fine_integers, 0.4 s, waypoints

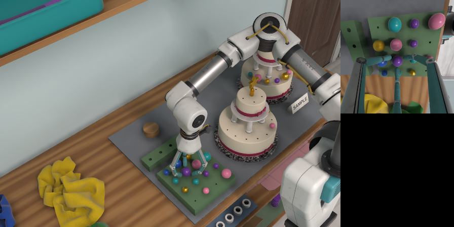R 419 123 74, 6 3 -100, -83 55 -3, 40, tips 0 -27 200, 23 14 199, -23 13 199. Camera -177 645 1158, 56 -44 -71, -65 -76 -4
41879,12265,7402,-14530,27092,-40,3991,0,-2667,19950,2256,1357,19919,-2261,1294,19920

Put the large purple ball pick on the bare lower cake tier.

41874,12269,7372,-14525,27095,-34,2974,0,-1995,19949,1944,1050,19919,-1861,1095,19920
